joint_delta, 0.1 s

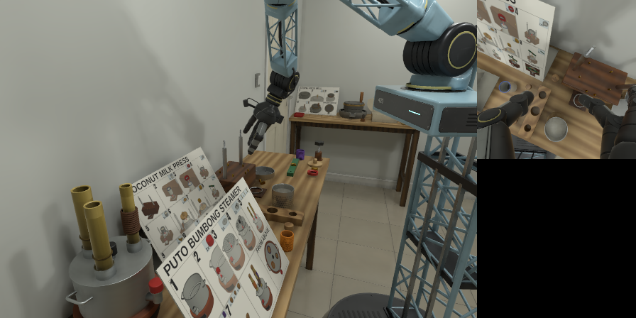R joints -18 57 -53 133 116 53 -34, 581 -210 270, 43 2 -90, 3 -100 -1, 85, tips 0 -55 176, 30 124 157, 0 53 178, -30 124 157. Torso joints 767. Base. Camera 581 897 605, 4 -94 -34, -100 -4 -1

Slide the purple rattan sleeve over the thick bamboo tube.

R560525493491489531476501t500500500i500500500m500500500r500500500 B500500500
